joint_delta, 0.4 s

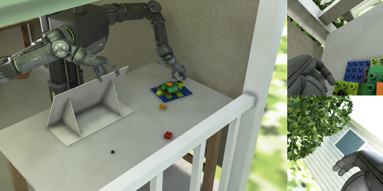R joints 126 98 -103 128 79 -48 23, 468 -341 415, 48 13 -87, 84 22 50, 69, tips 13 -1 104, 20 80 105, 5 80 105, -8 34 55, -18 33 50. L joints 76 72 -112 116 23 -53 91, 470 328 59, 3 1 -100, -97 -25 -3, 12, tips 14 -22 90, 15 -57 92, 6 -37 59, -9 -35 51, -18 -34 47. Torso joints 763. Base. Camera 1177 -1262 1077, -43 72 -55, 86 51 0

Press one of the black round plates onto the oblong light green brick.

R499499499499500501500501t500500500m500500500r500500500l500500500 L496517500528508487493501t500500500i500500500m500500503r500500503l500501502 B500500500
